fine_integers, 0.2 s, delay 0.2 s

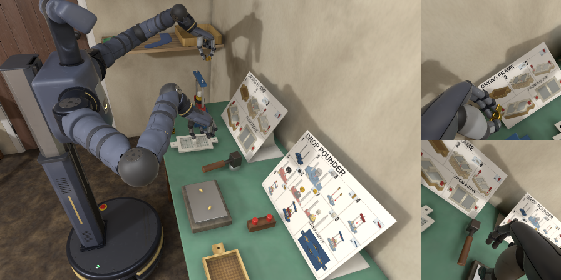R 470 -197 234, 1 0 -100, 100 0 1, 41, tips 15 19 125, 24 74 125, 6 75 126, -10 41 66, -21 39 59. L 586 203 390, 8 -14 -99, -100 3 -9, 10, tips 16 -31 125, 24 -58 126, 6 -53 125, -10 -42 59, -22 -41 53. Base. Camera 299 -986 837, 20 76 -61, 97 -24 2
47036,-19657,23372,22208,22181,79,4087,1517,1868,12450,2416,7432,12544,602,7479,12557,-1003,4076,6553,-2105,3925,5937,58647,20282,38996,21449,-22263,2498,952,1561,-3069,12492,2376,-5784,12612,617,-5257,12453,-992,-4175,5855,-2168,-4103,5270,0,0,0

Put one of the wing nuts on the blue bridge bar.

47270,-19939,23211,22230,22202,79,4043,1529,1868,12452,2413,7435,12542,599,7561,12557,-1005,4073,6556,-2074,3923,5938,58986,19935,38839,21449,-22263,2438,0,1741,-3780,12356,2228,-5012,12330,612,-5212,12383,-1005,-4222,5821,-2136,-4106,5279,-1376,-19,282
